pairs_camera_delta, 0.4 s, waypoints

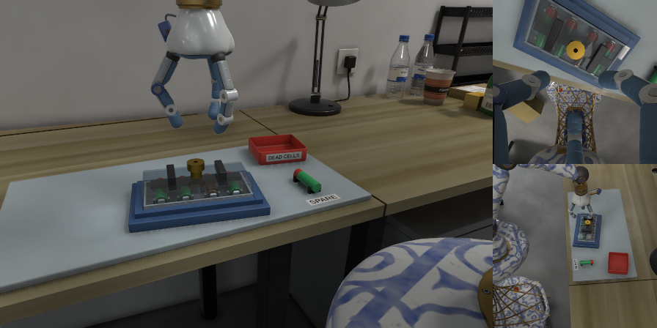R -64 -69 526, -1 91 41, 98 -7 19, 59, tips 0 -38 146, 32 19 146, -32 18 146. Base. Camera 326, 1 -91 -41

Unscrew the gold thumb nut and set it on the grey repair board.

position x=-12 y=-1 z=+16 rotation rx=-0.1 ry=+38.5 rz=+17.4 grip=+1 thumb thumb_x=+0 thumb_y=+0 thumb_z=+0 index index_x=+1 index_y=+0 index_z=+0 middle middle_x=-1 middle_y=+0 middle_z=+0 | base forward=+0 left=+0 turn_left=+0.0
